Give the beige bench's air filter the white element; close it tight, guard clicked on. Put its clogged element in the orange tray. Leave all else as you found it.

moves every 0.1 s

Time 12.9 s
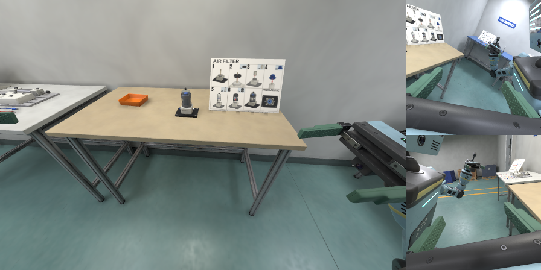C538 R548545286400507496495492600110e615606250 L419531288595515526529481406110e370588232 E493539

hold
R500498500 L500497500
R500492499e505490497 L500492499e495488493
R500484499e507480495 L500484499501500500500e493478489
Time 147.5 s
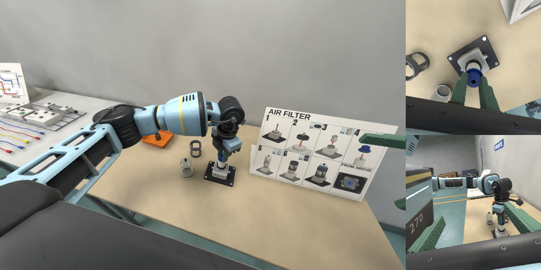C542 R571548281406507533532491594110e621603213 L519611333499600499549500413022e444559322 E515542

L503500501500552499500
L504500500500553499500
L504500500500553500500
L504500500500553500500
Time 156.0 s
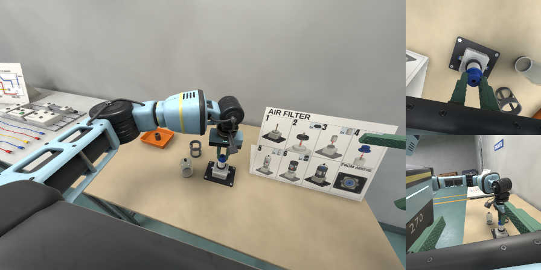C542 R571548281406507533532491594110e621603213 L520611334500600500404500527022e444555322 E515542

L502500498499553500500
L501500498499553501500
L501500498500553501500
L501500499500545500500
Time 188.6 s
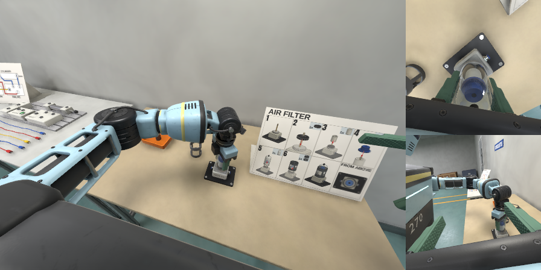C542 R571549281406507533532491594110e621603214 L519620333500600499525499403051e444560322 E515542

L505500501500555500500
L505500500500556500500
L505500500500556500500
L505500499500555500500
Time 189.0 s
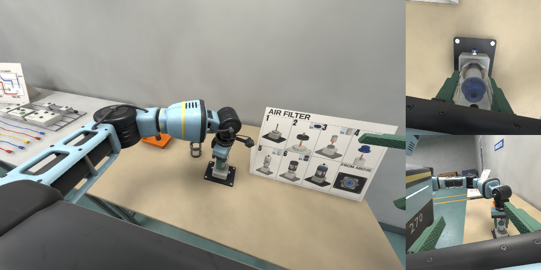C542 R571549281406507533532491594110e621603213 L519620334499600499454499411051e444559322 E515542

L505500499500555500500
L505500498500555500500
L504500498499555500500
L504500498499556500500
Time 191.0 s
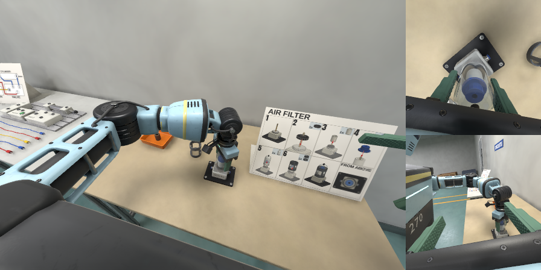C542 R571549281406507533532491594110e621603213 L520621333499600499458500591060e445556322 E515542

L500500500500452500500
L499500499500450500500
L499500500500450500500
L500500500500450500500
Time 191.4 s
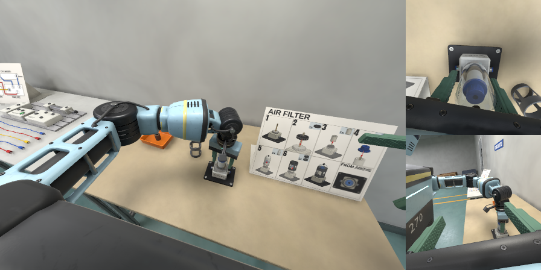C542 R571549281406507533532491594110e621603213 L520620333499600499408500539060e445557322 E515542

L500500500500450500500
L500499500500450500500
L499500500500449500500
L500500499500453500500
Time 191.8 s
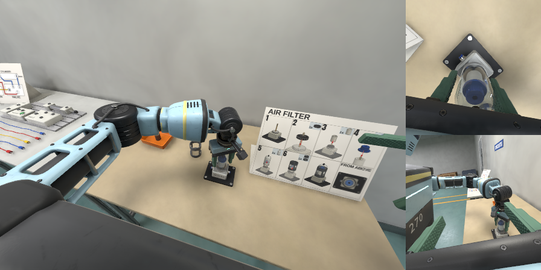C542 R571549281406507533532491594110e621603213 L520620333499600499407499464060e445558322 E515542

L500500499500471500500
hold
hold
hold
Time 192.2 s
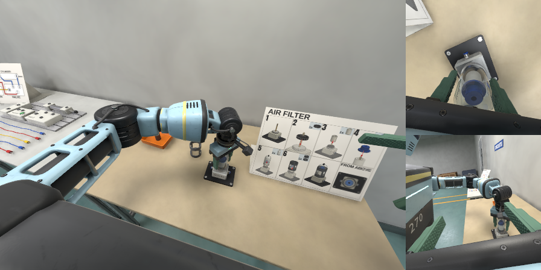C542 R571549281406507533532491594110e621603213 L520620333499600499419499442060e445558322 E515542

L500500500500500500460
L500500500500500500460
L500500500500500500460
L501500501500500500490
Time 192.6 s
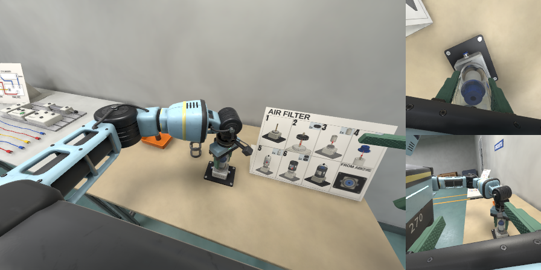C542 R571549281406507533532491594110e621603214 L520620333499600499419499442051e445558322 E515542

L501500501500510500490
L501500501500529500490
L501500501500542500500
L501500501500546500500
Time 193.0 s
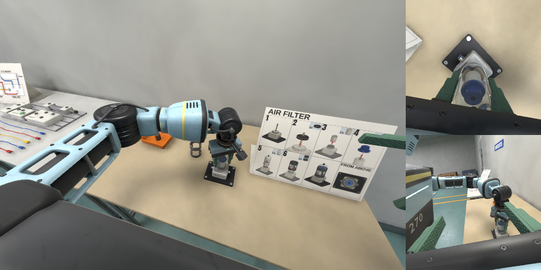C542 R571549281406507533532491594110e621603214 L520620333499600499401499483050e445558322 E515542

L501500501500547500500
L501500501500547500500
L502500501500547500500
L502500501500547500500
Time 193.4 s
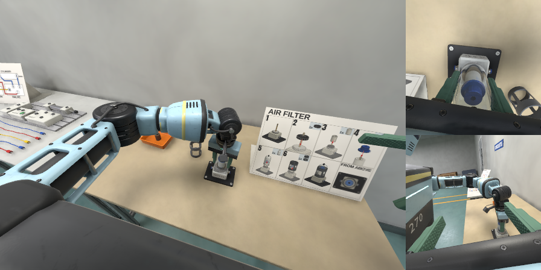C542 R571549281406507533532491594110e621603214 L519620333499600499409500542050e444557322 E515542

L502500501500537500500
L503500501500519500500
hold
hold
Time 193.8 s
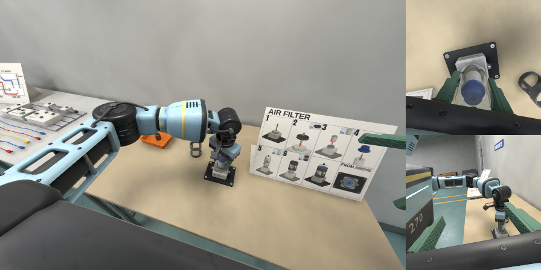C542 R571549281406507533532491594110e621603214 L519621333499600499428500569050e444557322 E515542

L503500501500504500500
L503500501500506500500
L503500501500505500500
hold
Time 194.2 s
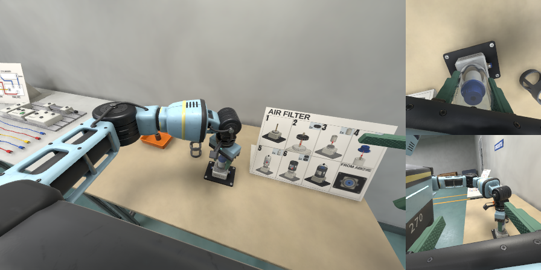C542 R571549281406507533532491594110e621603214 L519621333500600499431500572050e444557322 E515542

hold
L503500500500503500500
L503500500500504500500
L503500500500504500500
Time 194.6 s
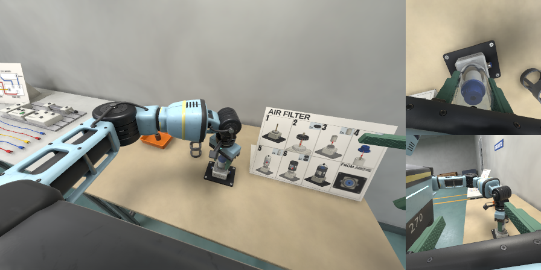C542 R571549281406507533532491594110e621603213 L519621333500600499432500573050e444557322 E515542

hold
hold
L502500500500503500500
hold
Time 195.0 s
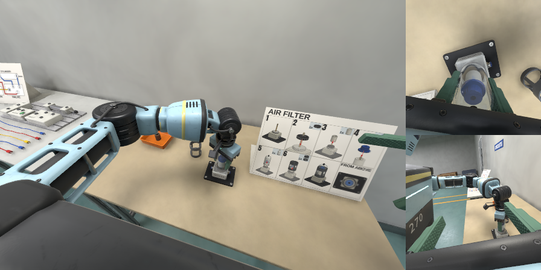C542 R571549281406507533532491594110e621603213 L519621333500600499433501574050e444557322 E515542

L502500500500503500500
hold
hold
L500500500500500500500
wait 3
L500500500500500500516
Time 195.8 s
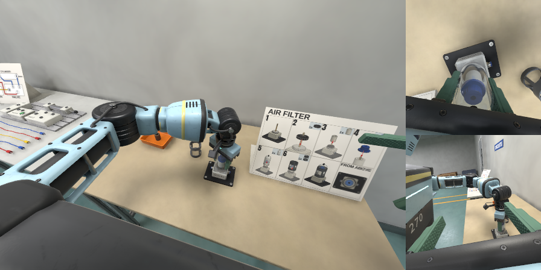C542 R571549281406507533532491594110e621603213 L519621333500600499433501574050e444557322 E515542

hold
hold
hold
L501495500500501500500
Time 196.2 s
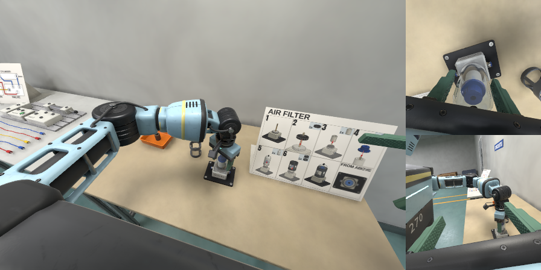C542 R571549281406507533532491594110e621603213 L519620333500600499433501575066e444557322 E515542

L501483500500502500500
L502469500
L501458500
L500457500501496500518
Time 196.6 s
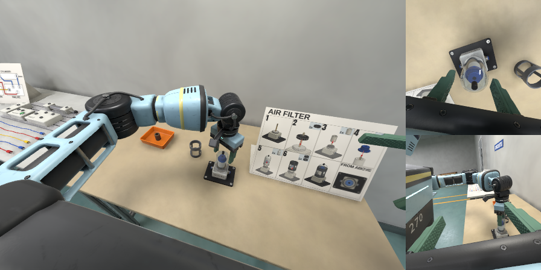C542 R571549281406507533532491594110e621603213 L520606334500600499434500575066e444551322 E515542

L498466501502487500500
L495478505502475499500
L490488511503461497500
L485496516504452495500
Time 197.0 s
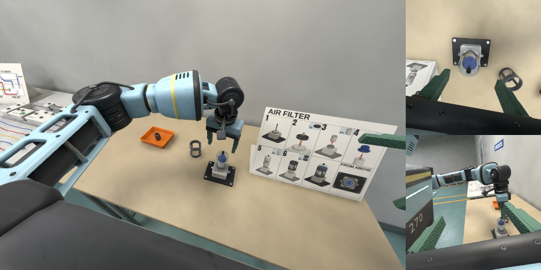C542 R571549281406507533532491594110e621603213 L517597337502600504408500538084e441545322 E515542

L482503517505449494500
L482506517504448493500
L484508517503449491500
L484509517503449490500
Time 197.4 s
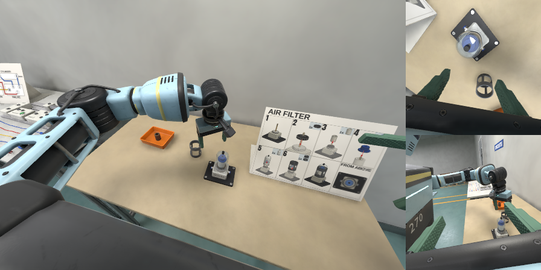C542 R571549281406507533532491594110e621603213 L509600344506599513408511463084e432547322 E515542

L484509516503449489500e481505498
L484510516502449488500
L484511516501449487500
L485512516501450486500
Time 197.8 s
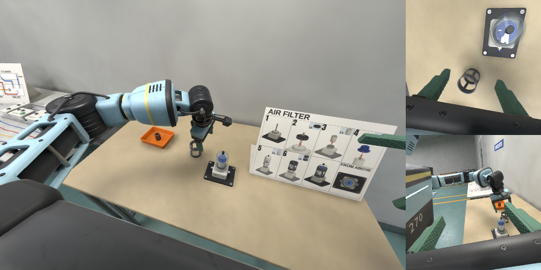C542 R571549281406507533532491594110e621603213 L502605352510597522463524410084e423551321 E515542

L485511515501450485500
L485512515500450484500
L486513515500451482500
L486514515499452481500
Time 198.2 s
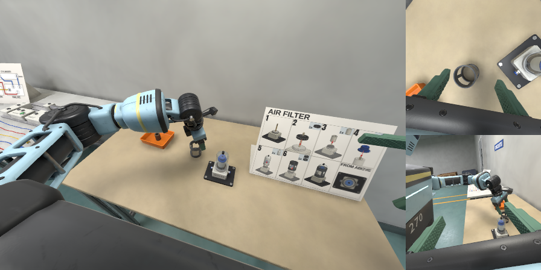C542 R571549281406507533532491594110e621603213 L496610358514594531540523411084e416557319 E515542

L486515514499452480500e484515494
L487515512499455481500
L491514509498462483500
L495510506499472486500
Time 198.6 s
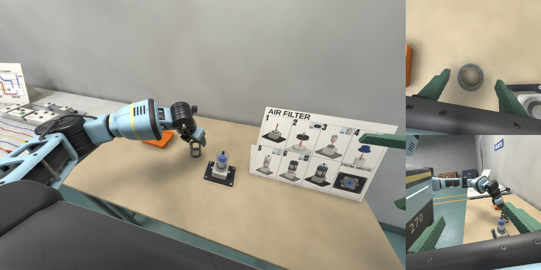C542 R571548281406507533532491594110e621603213 L492616363517591538588503453084e410564317 E515542

L497506503500486493500
L499501501500496498500
L501500500
hold
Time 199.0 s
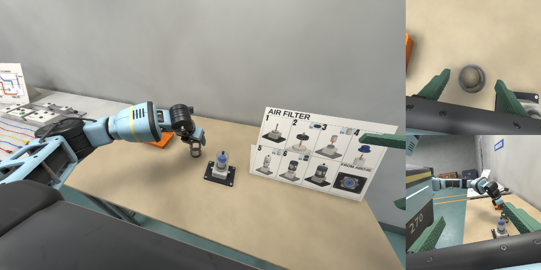C542 R571549281406507533532491594110e621603213 L491617363518590540592500460084e409566316 E515542

L501504501500500501492
L502512506
L503521508
L502526506
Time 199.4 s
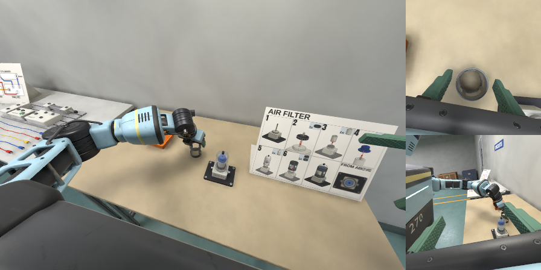C542 R571549281406507533532491594110e621603213 L492622365517590539592500460076e411568316 E515542

L501526503
L500521501
L500512500
L500505500
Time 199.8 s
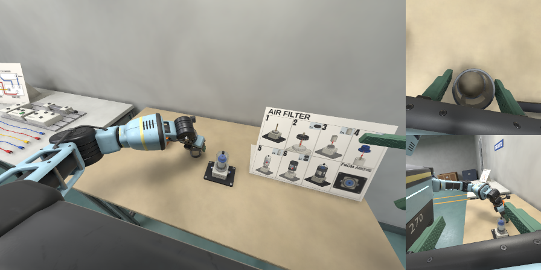C542 R571549281406507533532491594110e621603213 L492631366517590539592500460076e412572315 E515542

hold
hold
L500500500500501500460
L500500500500501500460
L500500500500500500460
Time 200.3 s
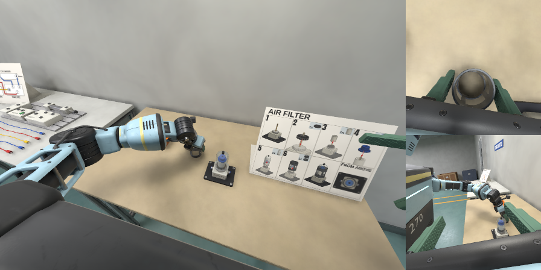C542 R571549281406507533532491594110e621603213 L492631366517590539591500459060e412573315 E515542

L500500500500500500460
L500499500500500500490
L500489499500500500490
L501475499500502499490
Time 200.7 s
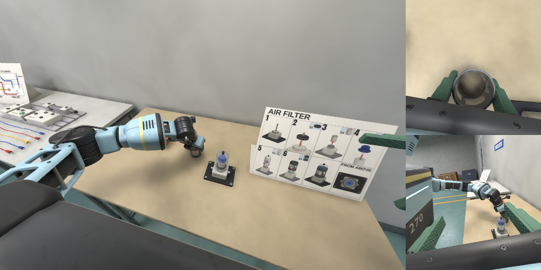C542 R571549281406507533532491594110e621603213 L492629366517590539591500459059e412572315 E515542

L505460496500504500500e497479504
L510450491500506500500e500474506
L516446484500508500500
L521450478499508500500
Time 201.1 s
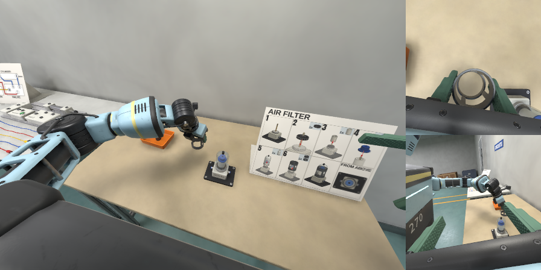C542 R571549281406507533532491594110e621603213 L496609362521590538587500451059e412562317 E515542

L527453473499508500500
L532458469500508500500
L535466466500508500500
L537473464500507500500
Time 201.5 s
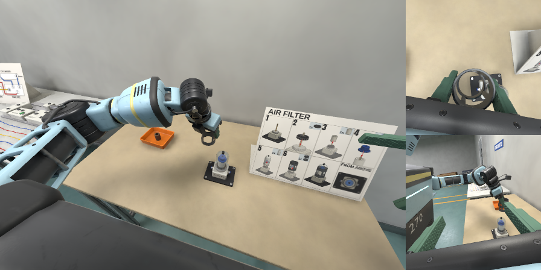C542 R571549281406507533532491594110e621603213 L509591349526590535581500441059e420555321 E515542

L534485466500507500500
L529497470500506500500
L519511480499504500500
L509521491e505508500
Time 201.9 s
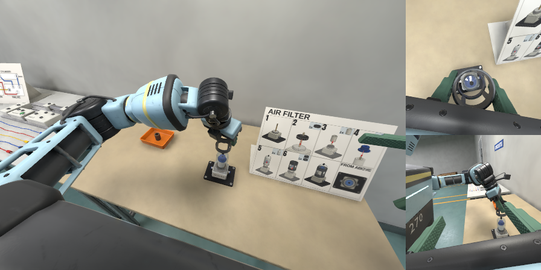C542 R571549281406507533532491594110e621603214 L521589336528590533576500434059e430554322 E515542

L502522498500501500500
L500516500
L500509500
hold
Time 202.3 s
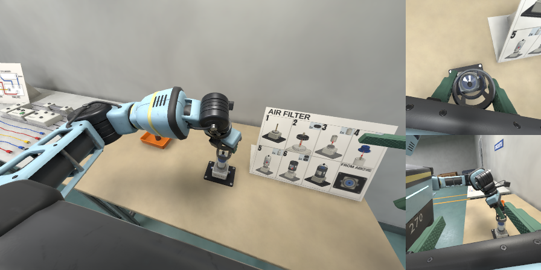C542 R571549281406507533532491594110e621603213 L522596335528590532575500434059e430557322 E515542

hold
hold
L499500500
L498501501
L498502501
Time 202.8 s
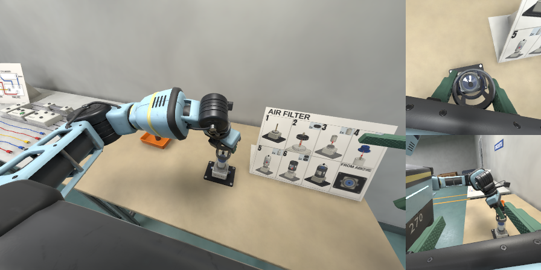C542 R571549281406507533532491594110e621603213 L521597336528590532575500434059e430557322 E515542

L499503500
L500504500
L500504500
L500504500
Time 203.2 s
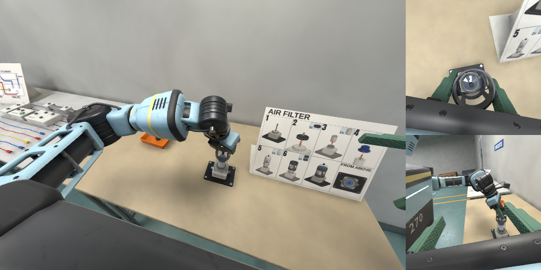C542 R571549281406507533532491594110e621603213 L521598336528590532575500434059e430558322 E515542

L500504500
L500503500
hold
hold
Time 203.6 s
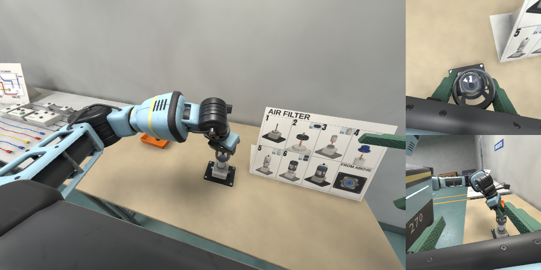C542 R571549281406507533532491594110e621603213 L521599336528590532575500434059e430559322 E515542

L500512499
L500525499
L500527500
L500520501
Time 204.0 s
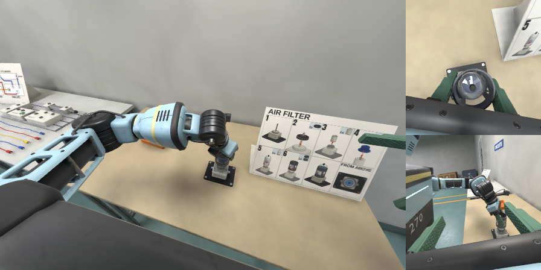C542 R571549281406507533532491594110e621603213 L522608336528590532575500434059e429563321 E515542

L500511500
L500504500
L500500500
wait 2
L500502500
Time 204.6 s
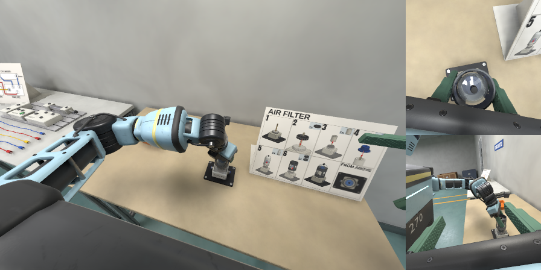C542 R571549281406507533532491594110e621603213 L521611336528590532575500434059e429565320 E515542

L500504500
L500505500
L500505500
L500506500
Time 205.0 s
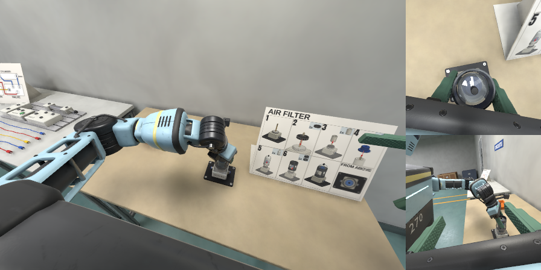C542 R571549281406507533532491594110e621603213 L521612336528590532575500434059e429566320 E515542

L500506500
L500505500
L500505500
L500505500
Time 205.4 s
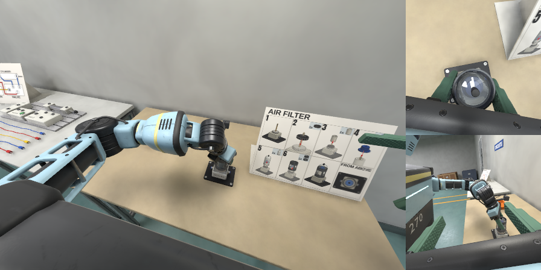C542 R571549281406507533532491594110e621603213 L521615336528590532575500434059e429567320 E515542

L500505499
L500505500
L500506500
L500506500
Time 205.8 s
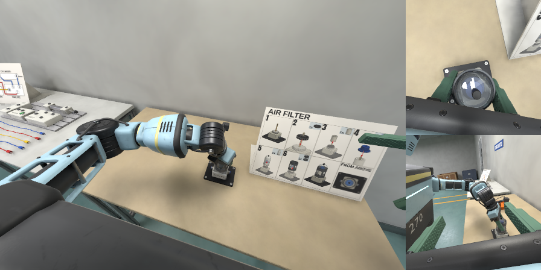C542 R571549281406507533532491594110e621603213 L521618336528590532575500434059e429569320 E515542

L500505500
L500505500
L500505500
hold
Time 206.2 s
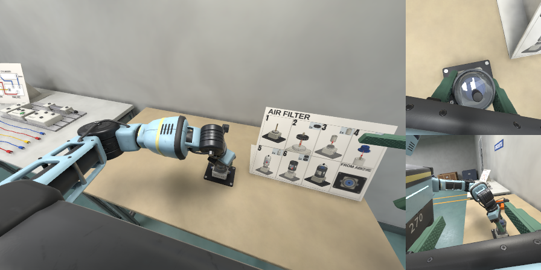C542 R571549281406507533532491594110e621603214 L522619336528590532575500434059e429570320 E515542

L500504500
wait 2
L500502500
L500500500
L500499500
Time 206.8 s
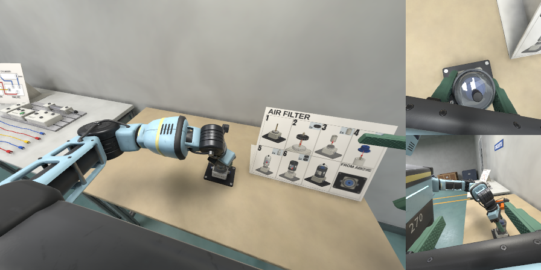C542 R571549281406507533532492594110e621603213 L521619336528590532575500434059e429569319 E515542

hold
hold
hold
L500499500500500500518
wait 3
